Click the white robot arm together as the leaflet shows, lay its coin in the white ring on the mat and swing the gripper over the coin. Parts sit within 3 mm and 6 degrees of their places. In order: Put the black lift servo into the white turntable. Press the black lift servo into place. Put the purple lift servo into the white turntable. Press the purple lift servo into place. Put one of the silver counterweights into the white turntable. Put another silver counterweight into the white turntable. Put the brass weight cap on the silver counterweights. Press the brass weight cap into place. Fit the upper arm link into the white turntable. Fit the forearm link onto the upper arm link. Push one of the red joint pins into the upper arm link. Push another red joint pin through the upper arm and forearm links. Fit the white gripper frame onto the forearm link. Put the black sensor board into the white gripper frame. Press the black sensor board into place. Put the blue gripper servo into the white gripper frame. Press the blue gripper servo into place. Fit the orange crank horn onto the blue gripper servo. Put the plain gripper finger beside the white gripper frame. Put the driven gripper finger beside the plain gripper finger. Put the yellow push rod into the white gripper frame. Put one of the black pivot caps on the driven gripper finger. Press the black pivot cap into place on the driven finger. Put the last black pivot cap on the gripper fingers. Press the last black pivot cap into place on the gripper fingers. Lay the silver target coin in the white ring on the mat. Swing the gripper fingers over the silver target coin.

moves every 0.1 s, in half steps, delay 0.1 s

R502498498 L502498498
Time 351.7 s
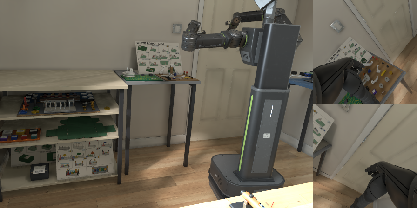C517 R653518812500600500486500599081t513490603i518589604m503590605r489590602l476588586e727468758 L569539750500600500514500401081t513510603i518411604m503410605r489410602l476412586e554520658

R502494498 L502494498
R502486498e498488502 L502484498e500486502
R502470498e498472502 L502470498e500470500
R504454498e498454502 L502454498e500452500
R504438496e498444500 L502438498e500442502
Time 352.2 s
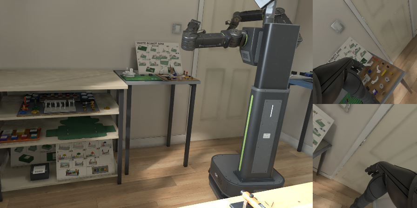C517 R653516812500600500486500599081t513490603i518589604m503590605r489590602l476588586e727466758 L569537750500600500514500401081t513510603i518411604m503410605r489410602l476412586e554518658

R504426496e498440498 L502426498e497438506
R502430496e498442500 L502430498e498440504
R502432498e496442500 L502432498e498440504
R502442498e498444502 L504440498e500440502
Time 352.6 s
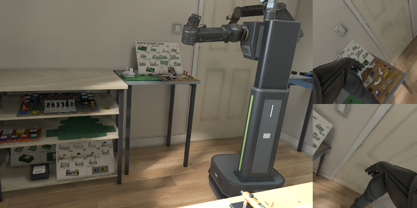C517 R653506812500600500486500599081t513490603i518589604m503590605r489590602l476588586e727457758 L569527750500600500514500401081t513510603i518411604m503410605r489410602l476412586e554509658

R502440498e498442500 L504438498e500440502
R502440498e498442502 L504440498e500440500
R504438498e498440500 L502438498e500438500
R504438498e498442500 L502438498e500438500
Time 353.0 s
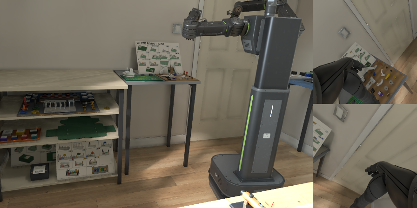C517 R653497812500600500486500599081t513490603i518589604m503590605r489590602l476588586e727448758 L569517750500600500514500401081t513510603i518411604m503410605r489410602l476412586e554500659

R504440498e498444500 L502440498e500440500
R502442498e498446502 L502442498e500444502
R502444498e498444502 L502444498e500442500
R502452498e498444504 L502450498e500442496
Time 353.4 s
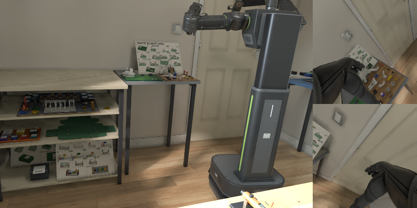C517 R653488812500600500486500599081t513490603i518589604m503590605r489590602l476588586e727439758 L569508750500600500514500401081t513510603i518411604m503410605r489410602l476412586e554491659

R502464496e498456502 L504462496e500452496
hold
hold
hold
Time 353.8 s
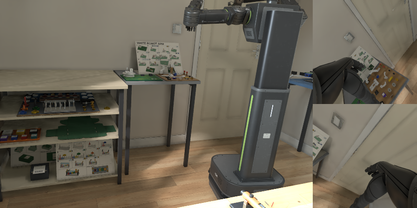C517 R653482812500600500486500599081t513490603i518589604m503590605r489590602l476588586e727431758 L569502750500600500514500401081t513510603i518411604m503410605r489410602l476412586e554483658

hold
hold
B501502502
B503507507
R502498498 L500498498 B506514514
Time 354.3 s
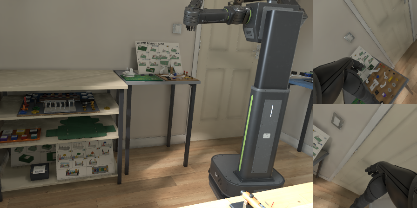C517 R653481812500600500486500599081t513490603i518589604m503590605r489590602l476588586e726431758 L569502750500600500514500401081t513510603i518411604m503410605r489410602l476412586e554483658

B509520521
B512527527
B514533533
B517539539
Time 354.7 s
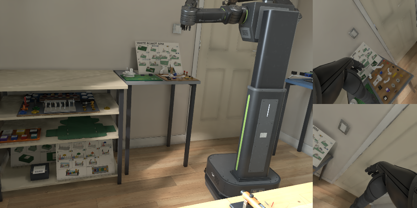C517 R637481812500600500480500598081t513490603i518589604m503590605r489590602l476588586e713431763 L557501745500600500520500402081t513510603i518411604m503410605r489410602l476412586e546483653

B519544544
B520549549
B521554554
B523557558
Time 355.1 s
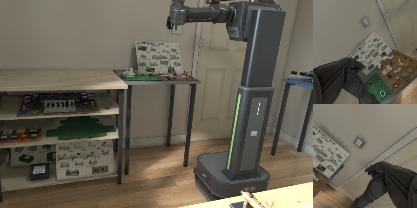C517 R601481810500600500468500595081t513490603i518589604m503590605r489590602l476588586e682431770 L529502734500600500532500405081t513510603i518411604m503410605r489410602l476412586e531483641

B524560560
B525563562
B526565564
B526565566
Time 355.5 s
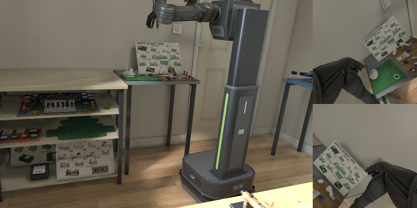C517 R551481799500600500452500588081t513490603i518589604m503590605r489590602l476588586e639431774 L494502712500600500548500412081t513510603i518411604m503410605r489410602l476412586e512483620

B526565566
B526565565
B525564563
B524562562
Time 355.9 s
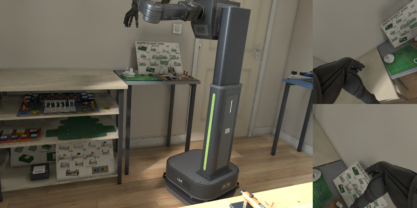C517 R500481778501600500436500577081t513490603i518589604m503590605r489590602l476588586e591431770 L460502681500600500563500423081t513510603i518411604m503410605r489410602l476412586e496483595

B524560559
B523556556
B521552552
B519547548
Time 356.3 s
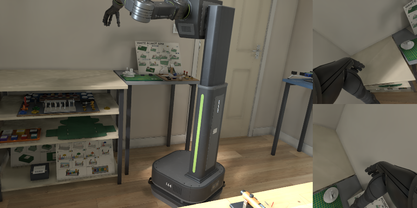C517 R457481750501600500424500565081t513490603i518589604m503590605r489590602l476588586e549431759 L435502648500600500576500435081t513510603i518411604m503410605r489410602l476412586e485483569

B518542542
B516536537
B513531531
B510525525
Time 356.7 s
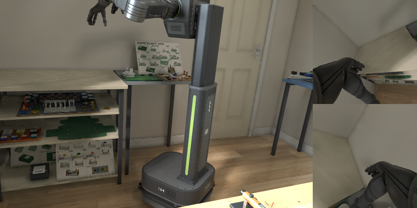C517 R430481726500600500416500555081t513490603i518589604m503590605r489590602l476588586e520431746 L421502621500600500583500445081t513510603i518411604m503410605r489410602l476412586e480483550

B508518518
B505511511
B502505505
hold
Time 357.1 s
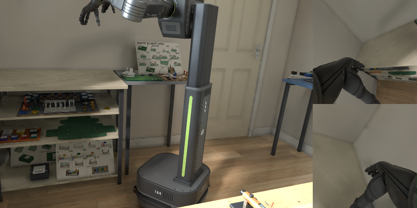C517 R419481713501600500413500550081t513490603i518589604m503590605r489590602l476588586e507431739 L415502609500600500586500450081t513510603i518411604m503410605r489410602l476412586e479483541

hold
hold
hold
hold
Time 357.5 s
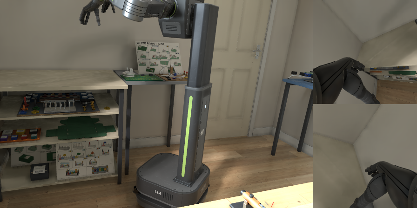C517 R419481714500600500413500550081t513490603i518589604m503590605r489590602l476588586e507431738 L416501609500600500587500450081t513510603i518411604m503410605r489410602l476412586e479483540

hold
hold
hold
R504500500
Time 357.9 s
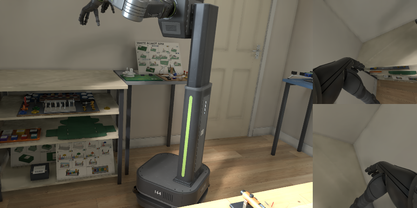C517 R419481713500600500413500550081t513490603i518589604m503590605r489590602l476588586e506431738 L416502608500600500587500450081t513510603i518411604m503410605r489410602l476412586e479483540

R505506494498498498500
R506516484496492496500
R508530475493486493500e487526511
R514544461489480489500e482540516
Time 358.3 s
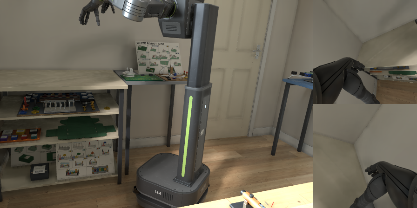C517 R419482712501600500413501549081t513490603i518589604m503590605r489590602l476588586e506431738 L416502609500600500587500450081t513510603i518411604m503410605r489410602l476412586e479483540

R519558450483474486500e478554522
R524568438479468484500e473568526
R531574427476462482500e471582529
R538576417469456483500e472600536
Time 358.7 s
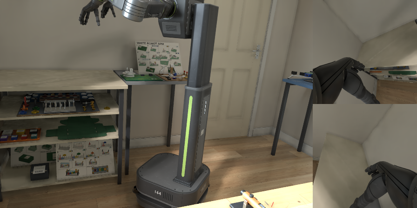C517 R421490705508599493408510537081t513490603i518589604m503590605r489590602l476588586e503438741 L416502609500600500587500450081t513510603i518411604m503410605r489410602l476412586e479483540

R545576412465452485500e474612536
R551572408459450486500e482624536
R557562411455448490500e487640533
R560552417450448493500e497652532
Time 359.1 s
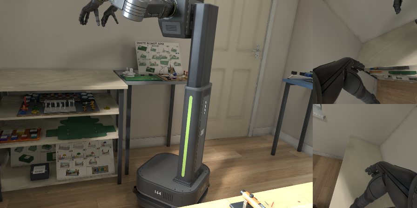C517 R427502691521596480403523511081t513490603i518589604m503590605r489590602l476588586e499454747 L416502609500600500587500450081t513510603i518411604m503410605r489410602l476412586e479483540

R561542429446450499500e509666529
R560532443443454507500e524674524
R558526463441460512500e540682518
R556522485440468518500e559686510
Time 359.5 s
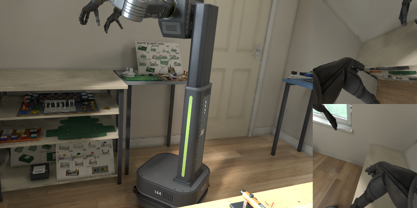C517 R436509678530588462405523478081t513490603i518589604m503590605r489590602l476588586e500478751 L416502609500600500587500450081t513510603i518411604m503410605r489410602l476412586e479483540

R551522511441478525500e578686501
R549528537445486529500e597682493
R548538561451496531500e616674485
R550550583457506532500e635662475
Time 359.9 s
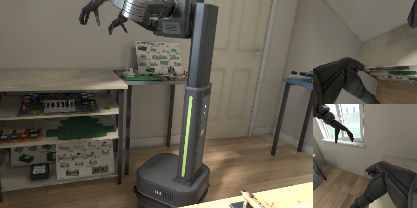C517 R444512676527576441409502460081t513490603i518589604m503590605r489590602l476588586e510506753 L416502609500600500587500450081t513510603i518411604m503410605r489410602l476412586e479483540

R557564602467516533500e652646466
R567580617477524532500e667628460
R580594626487530529500e677606455
R596604630500534526500e685584451
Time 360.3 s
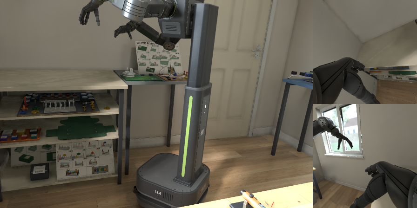C517 R451520690511566426408477467081t513490603i518589604m503590605r489590602l476588586e532530749 L416502609500600500587500450081t513510603i518411604m503410605r489410602l476412586e479483540

R612610631512536521500e690560448
R626610629523536514500e688536448
R641608624531532509500e686512447
R652602617540528502500e677490451
